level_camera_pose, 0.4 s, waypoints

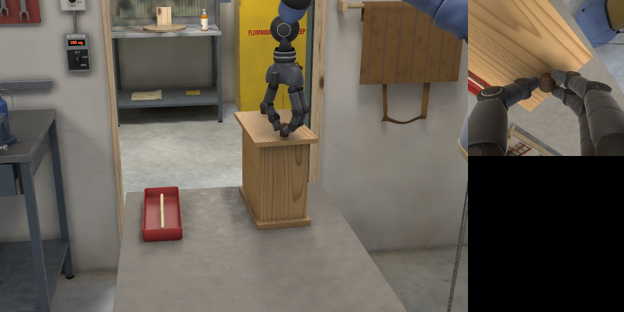R 134 491 1602, 1 100 -2, 77 -2 -63, 19, tips 0 -22 176, 15 18 178, -15 20 178. Base. Camera 797, 0 34 94, 100 1 0
R533623651501600498577498437019t500500500i500500500m500500500 B500500500

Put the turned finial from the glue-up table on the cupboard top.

R534623651501600498513498401004t500509497i500493498m500496499
